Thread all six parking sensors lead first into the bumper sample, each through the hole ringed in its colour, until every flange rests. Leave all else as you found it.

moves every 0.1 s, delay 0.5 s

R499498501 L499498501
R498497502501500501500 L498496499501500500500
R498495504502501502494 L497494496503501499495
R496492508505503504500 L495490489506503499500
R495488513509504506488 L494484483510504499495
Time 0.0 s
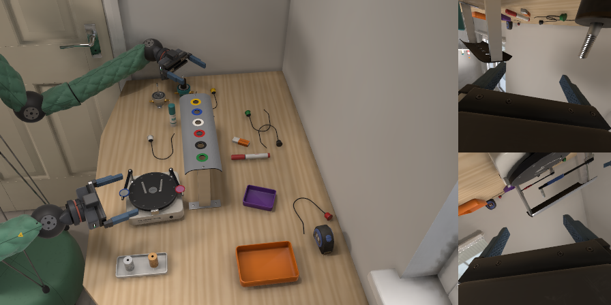C546 R435734439587507549453478586110e279722349 L472733581578507438562493578110e319755559

R494485517512505509500 L492479477513505498500
R494482520513506510494 L491475473516506497495
R494482522514506511500 L491474471517506498500
R494482521514506511494 L491474471517506498495
R494481521514506511500e503525529 L491473471517507498500
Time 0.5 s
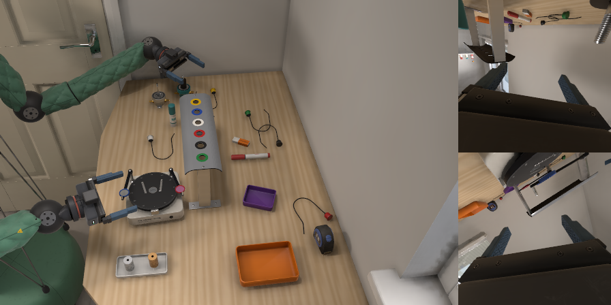C546 R435732441588508547457471585098e279723350 L471730578577510437564488576100e318755560

R493482521514506511496e502527533 L491473471517507498496
R493483521513506510500e504525533 L491476474515507498500
R494484519512506509500e506523532 L491478476514506498500
R495487514510504508500e506518527 L493482482511505498500
R496491510507503505500e506513519 L495487487507503499500
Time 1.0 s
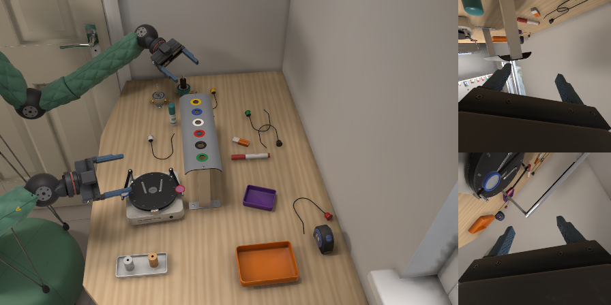C546 R432724452590514540473444578086e278732359 L466718563571526435570465562090e318756564

R498495505503501503500e505507510 L497493494503502499500
R499497502501500501497e505503504 L498496498
R499498501500500500497e504501500 L498498500500500500500
R498499501500500499497e504501499
Re504501500
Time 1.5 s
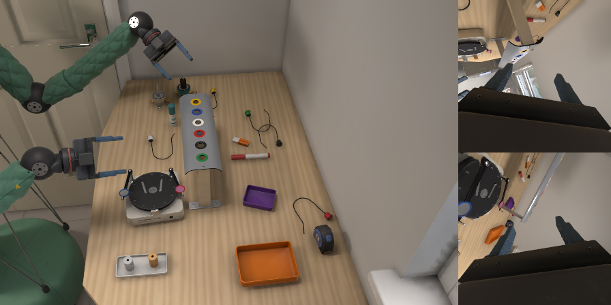C546 R430717461591521536491425566082e279744376 L463708551566540436574449544086e322754570

R499498500500500500500
L499498501
hold
R498499501
hold
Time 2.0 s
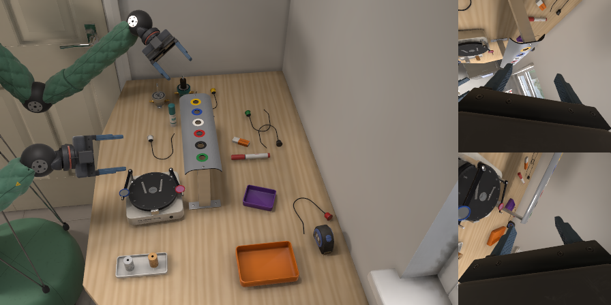C546 R430716462591521535492424565079e279745379 L462707550565541436574448543086e322753570

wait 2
R498497501 L498497501
L497497501
R498497501
hold
L499498501
hold
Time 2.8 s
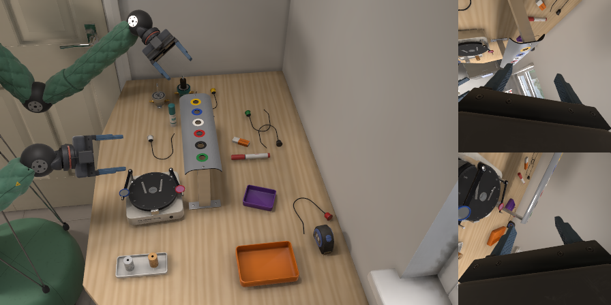C546 R430716462591521535493424565079e279745379 L463707550565541436574448543086e322753570

R498495501e503497501 L499495501e503495499
R498488501e503490501 L499488501e502488499
R498479500e504482500 L498479500e503480500
R499473500e507479499 L498472500e504476501
R499472501e508479499 L498472501e505476501
R499474501e506480500 L499475501e504477501
R498476501e504480500 L499477501e503477500
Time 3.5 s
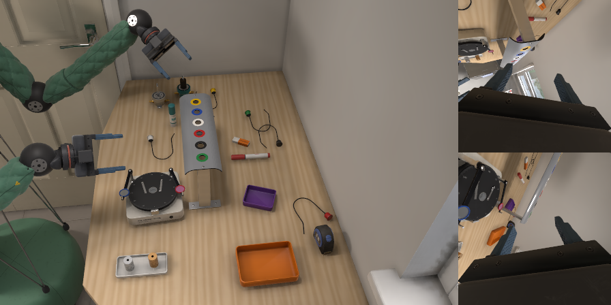C546 R430716462591521535493424565079e279745379 L462706550565541436574448543086e322753570

R498478500e503479500 L499477501e502478500
R498479500e503479500 L498478500e502478500
R499480500e504480500 L498479500e501478500
R499483501e502480502 L498483501e500479499
R499490501e501487502 L498490501e500486499
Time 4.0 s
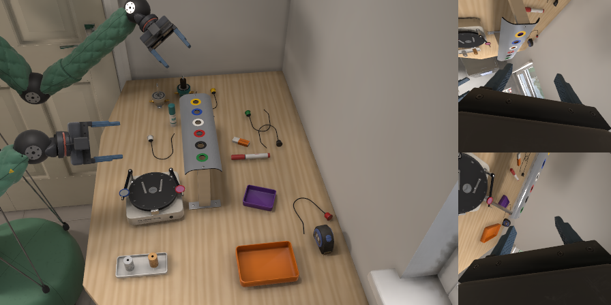C546 R430703462591521535493424565079e280734378 L462694550565541436574448543086e323742571

Re502495501
hold
hold
hold
hold
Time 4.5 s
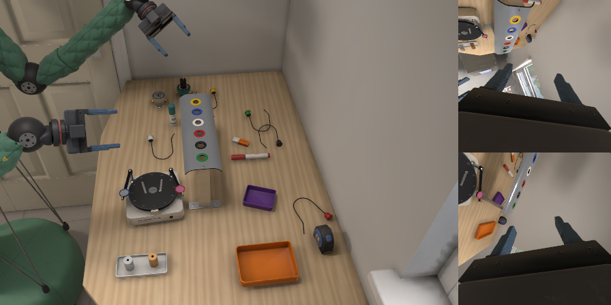C546 R430693462591521535493424565079e279723378 L462683550565541436574448543086e323731570

B501498499
B502492496
B503486493
B505480491
B506473488
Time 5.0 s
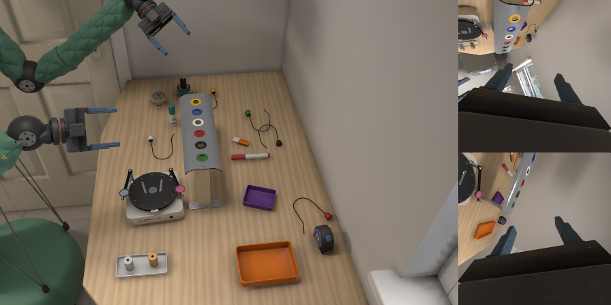C546 R430693462591521535493424565079e279722379 L462683550565541436574448543086e322730570

B507467485
B509462482
L499498499 B510457480
B511452478
B511448476
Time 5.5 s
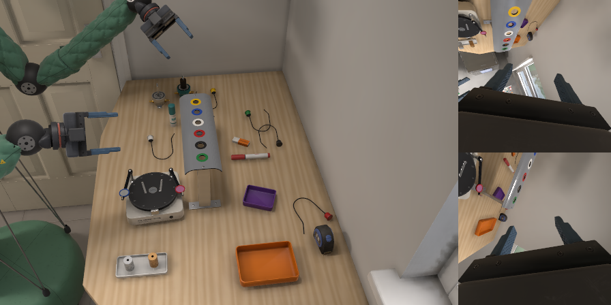C546 R432692455592521534494424565079e280722374 L466683543564541435575448542086e327730565

B512446475
B512445475
B512443473
B512443473
B513444474
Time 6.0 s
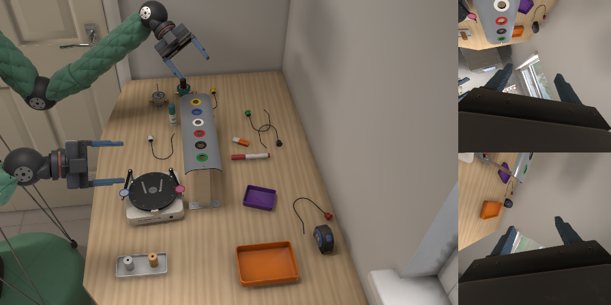C546 R440692426594521528498424565079e283722356 L480683512560541431577448537086e342730543

B512445475
B511448476
B511450477
B511453478
B510458480
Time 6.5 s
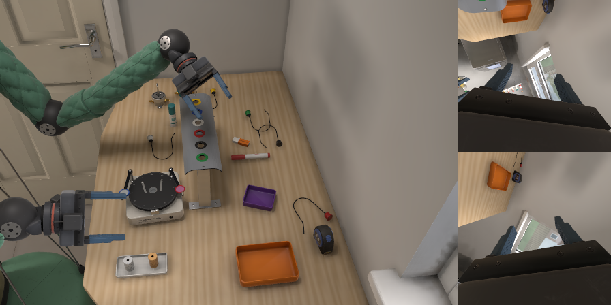C546 R448693384596521519504424565079e284721330 L496683466553541426580448529086e361730511

B508463483
B507470486
B506476489
B504482492
B502488495
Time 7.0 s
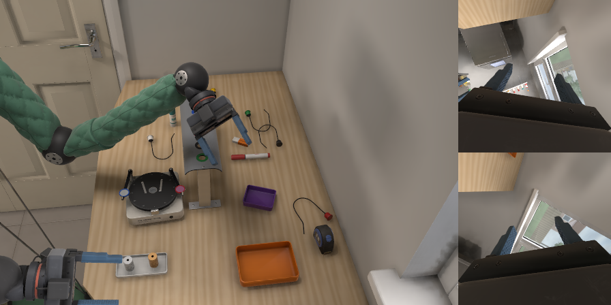C546 R452692347597521510510424564079e284722306 L506683424547541422583448522086e376730480

hold
hold
hold
hold
hold
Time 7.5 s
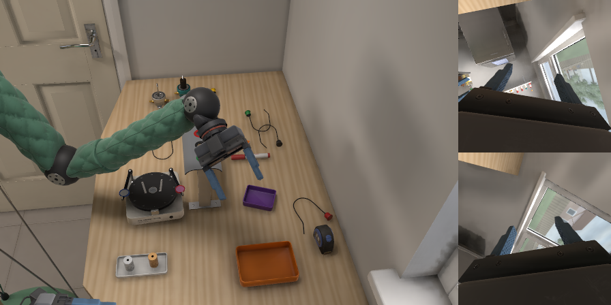C546 R453692325598521506513424564079e283722293 L511683399543541419584448518086e383730462

hold
hold
hold
hold
R499498505502501501500 L496499506502501499497
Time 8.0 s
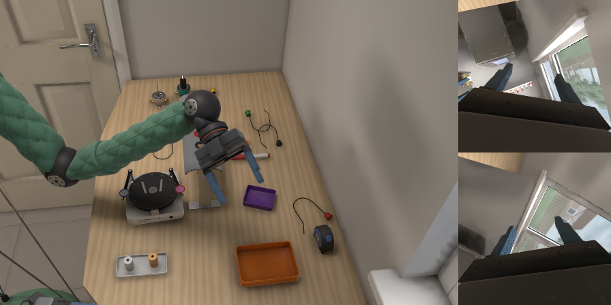C546 R452692324598521505513424564079e283722291 L511683398543541419584448518086e384730460

R499499508504502501495 L493501511504502498500
R500500514508503503500 L489503521508503496500
R500501520512504504490 L485505530511505494496
R500501525515506505500 L481506537515506493500
R500501527516506506495e514522557 L479507540516507493497
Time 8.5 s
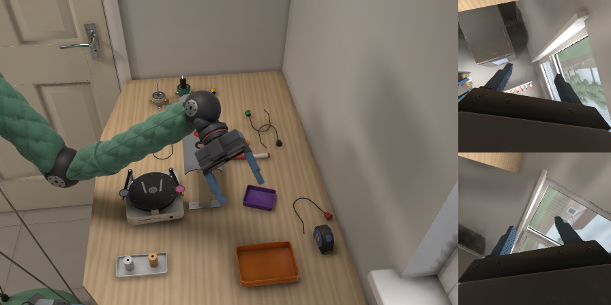C546 R453692323598521505513424564079e283722291 L511683397543541419584448518086e384730460

R500501527517506507500e516520560 L478507542517507492500
R500502527517506506494e516517559 L479507541516507492497
R500503527517507506500e515514559 L479507540516507492500
R501502526517507506495e516510560 L479507540516507493497
R500502526517506506500e515507560 L480506540516507493500
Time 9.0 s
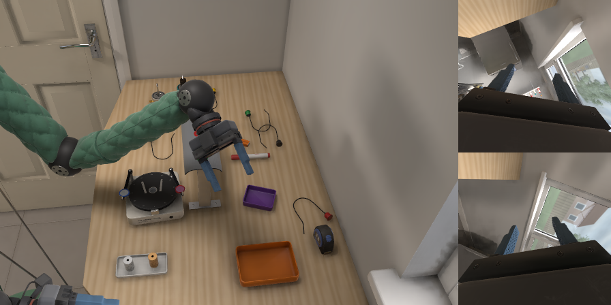C546 R453693331597526503521415549069e286729307 L505685409541550424580440503079e382730474

R500502527517506506495e515505545 L480507540517507492497
R499501527518506507500e516504524 L479507541517507492500
R499501526517506507495e517503507 L480506539516507493496
R500502525517506506500e518504501 L480506538517507493500
R500502525517507506494e519505499 L480506539517507492500
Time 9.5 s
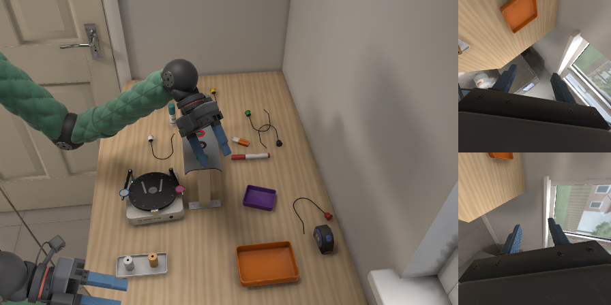C546 R454695345593536501535408518053e292736338 L495690431541565436569432475070e377728499

R500502525517506506500e519505499 L480505539516507492500
R500502526517506506495e517503510 L480506540516507492494
R500502527518506507500e517503512 L480505541517507492500
R500501528518506507495e518503505 L480505541517507492500
R500501526517506506500e519503498 L481505540517507493500
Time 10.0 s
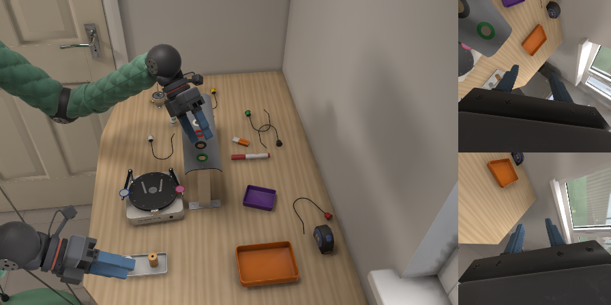C546 R455696360589545504545412484043e299738351 L485694453544576452554435447063e367722524

R500502525517506506495e515503507 L481505538516506493494
R500502526517506506500e515502509 L481504539516506492500
R500501527517506506494e516502507 L480504539516507492497
R500501527518506507500e515501510 L480504541517507492500
R500501527518506507495e515502508 L480505540517507492497
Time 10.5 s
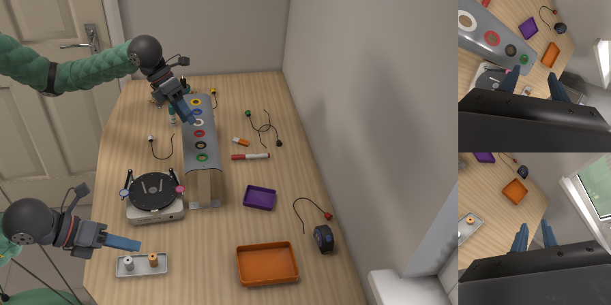C546 R455698374585553509550428453027e306739353 L476697475551580469536447423057e352713547

R500501527517506506500e517502500 L481504540517506492500
R500501527517507506497e513502505 L481504539517506492500
R500501526518507506500e512501508 L482502536516506492500
R500500526517506506494e509499514 L484502532514506493497
R500500524516505506500e508499512 L488501523510504495500
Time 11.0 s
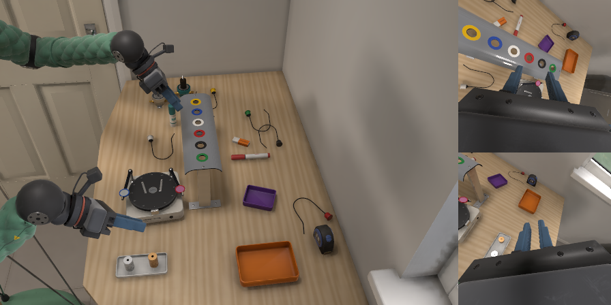C546 R456699389580558517550452428016e312740356 L466700496560579486520468407048e332698566

R500500523514505505500e508499509 L492500514506502497500
R500500516510504504500e505500508 L497500506503501499500
R500500509507502502500e502499511
L499498499
R499499500501500500500
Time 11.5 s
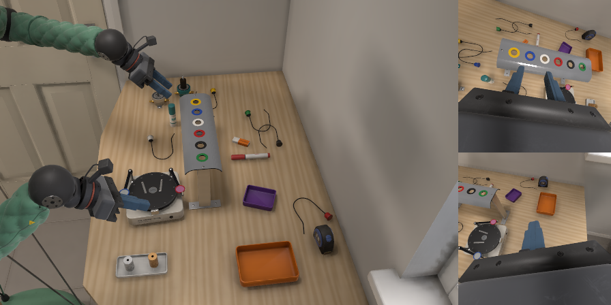C546 R457700403576559526543482412000e317741359 L457703516570571500505494400042e312681579

hold
hold
hold
hold
hold
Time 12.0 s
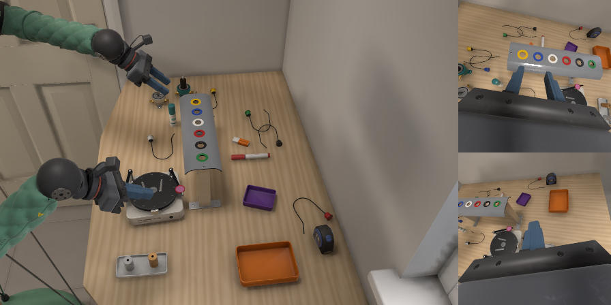C546 R457701411575559531539500408000e318740363 L456704520572570502503500400042e307677580

hold
R499499497 L499499497
R499500496 L500499496
hold
R499499498 L499498498
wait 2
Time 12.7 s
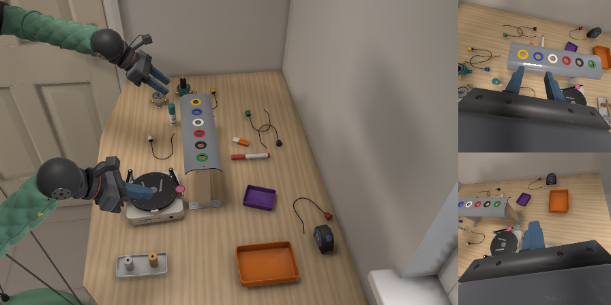C546 R457700411575559531539499408000e318740363 L456704520572570502503499400042e307677580

R498499495 L503498499502501500500
R497500492 L508499499504503501500
R496501490501500500500 L517499499507507503500
R496501491 L524499499509509505500
R497500493 L530498500511511507500e544491509
L532499500513513507500e542507498
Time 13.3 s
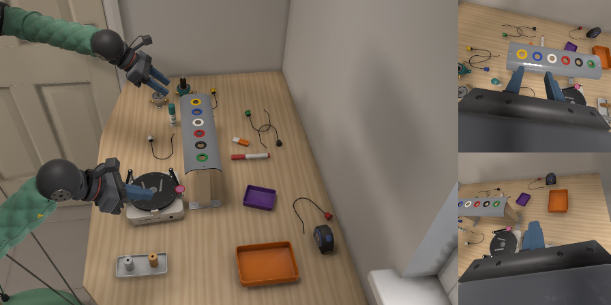C546 R457701411575559531539499408000e318740363 L456704520572570502503499400042e308678580

L533499500513513507500e543509495
L532500499513513507500e544504497
L532499499513513507500e545500497
L531502499512513508500e543502494
L532504500512513508500
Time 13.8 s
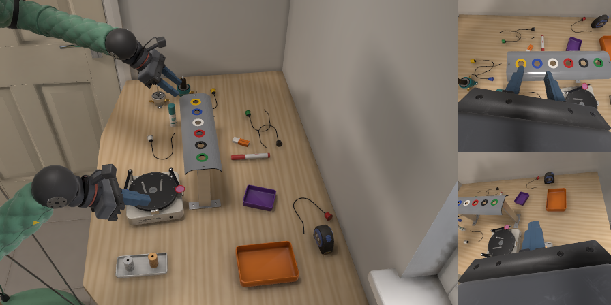C546 R456702407575559532539500408000e316741360 L466704520567574503490512401042e323674584

L532507500511513508500
L533509500511513509500
L532511500511513510500
L530513501511513510500
L530516501511512510500
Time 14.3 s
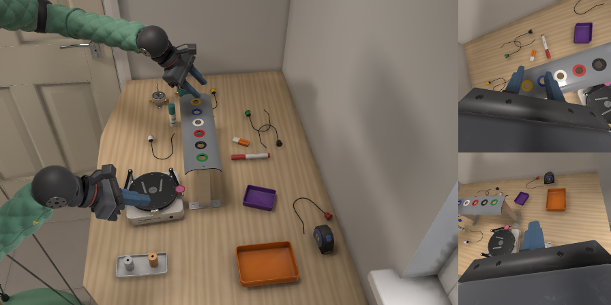C546 R456701407575559531539500408000e315741360 L484705520558581506464532412042e345676581

L530518501511512511500
L530520500510512512500
L529522501510512512500
L530524502510511512500
L529524502510511512500
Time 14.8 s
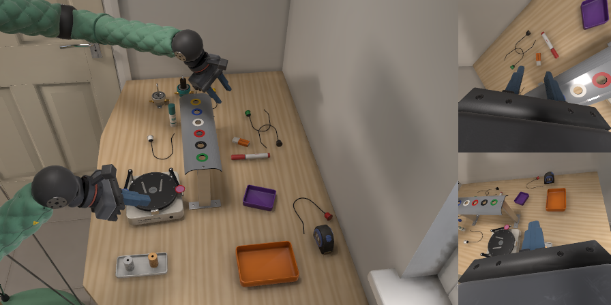C546 R456702407575559531539500408000e315741359 L501712520546588510439540431042e367678574

L529525501509511512500
L528525502509511512500
L528525502510512512500
L529525502510512512500
L529525501510511512500
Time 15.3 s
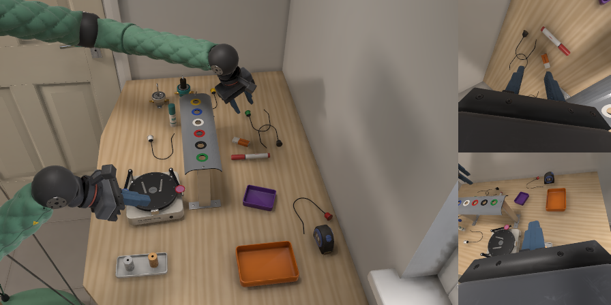C546 R456702407575559531539500408000e315741360 L518724521529594519418535454042e387679564

L530525501510511513500
L528524502509511512500
L525526502508510510500
L520528502507508508500
L511523500505505505500
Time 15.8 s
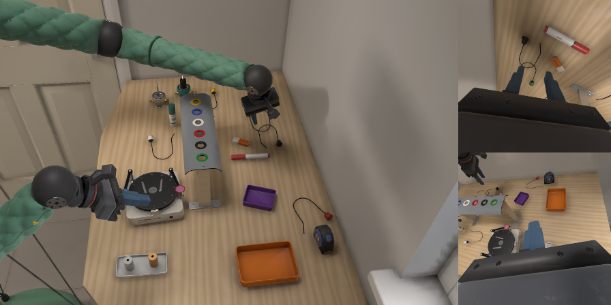C546 R456701407575559531539500408000e315740360 L534738523513594531405521478042e407678549

L503516500
L499508500
L498502499
hold
hold
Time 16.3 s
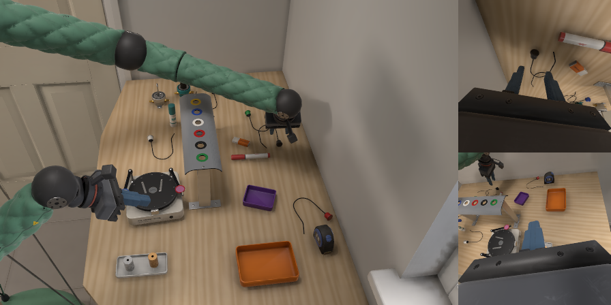C546 R456702407575559531539500408000e315740360 L548753524500590544400502497042e427675527

hold
L499501499500499500496
L499504499500498500500
L498510499500496500500
L498514500500495500500
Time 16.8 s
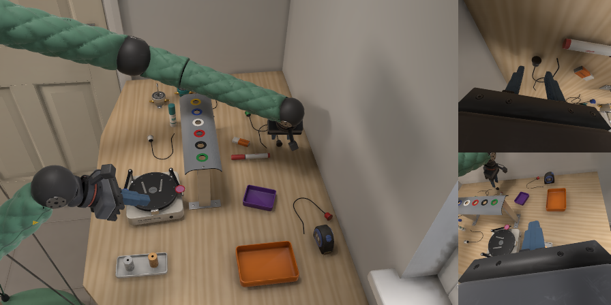C546 R456701407575559532539500408000e315740360 L549758524500589546400500499042e429676523

L498517499500496500500
L499515498
L498511499
L498506499
hold
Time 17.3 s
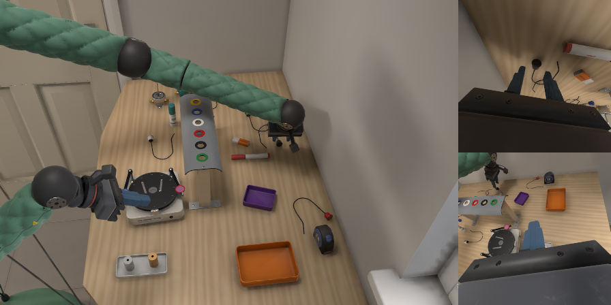C546 R456701407575559532539500408000e315740360 L549761524498589545400500496038e430677521

hold
L498498499500500500462
hold
hold
hold
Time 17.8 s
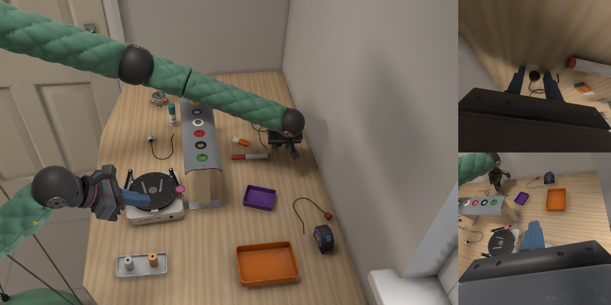C546 R456702407575559532539500408000e315740360 L549769524497589545400500493038e431678515

hold
hold
L499496499
L499493499
L498486499
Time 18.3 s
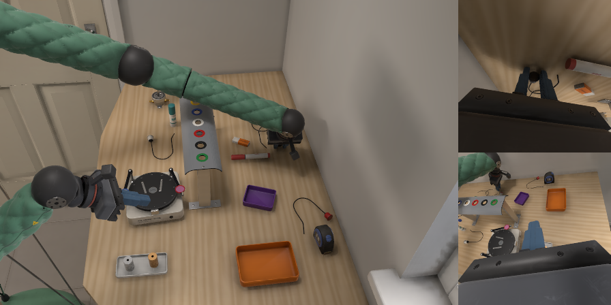C546 R456701407575559532539500408000e315740360 L549769524497589545400500493021e432678514

L498480499500499499500
L497473498499498498500
L496467498498496497500
L494462497497493494500
L493461495495491492500e491494522
L491460494494488489500
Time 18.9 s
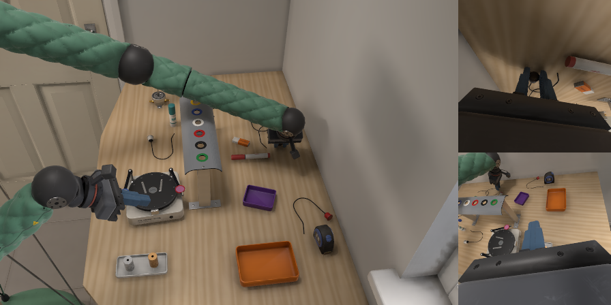C546 R456702407575559532539500408000e315740360 L549767524497589545400500493020e431678516

L490461494493487488500
L490462493493486488500
L491461493493487489500
L490460493493486488500
L490461493493487488500
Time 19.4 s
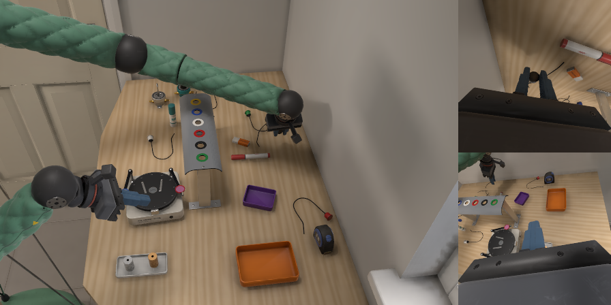C546 R456701407575559532539500408000e315741360 L547751523501591541402508483020e425676529

L490460494493486488500
L491460493493487488500
L491461494493487488500
L491461493493487488500
L491460494493486488500
